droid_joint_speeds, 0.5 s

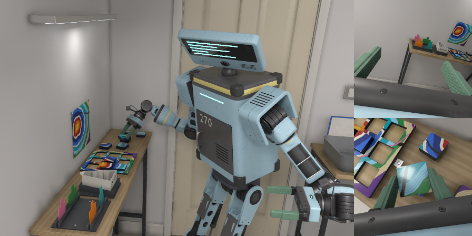R joints -12 22 56 114 62 -83 141, 278 -573 85, 68 8 -73, 11 -99 0, 54. L joints -24 27 68 111 128 -83 117, 230 506 258, 77 -63 -7, -63 -78 5, 110. Torso joints 508. Base. Camera 919 1077 782, -49 -82 -31, -87 50 5

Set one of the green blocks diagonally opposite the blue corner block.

[0.30, 0.36, -0.40, -0.43, 0.28, -0.13, -0.43, 0.60, 0.00, 0.00, 0.00, 0.00, 0.00, 0.00, 0.00, 0.00, 0.000, 0.000, 0.000, 0.000]
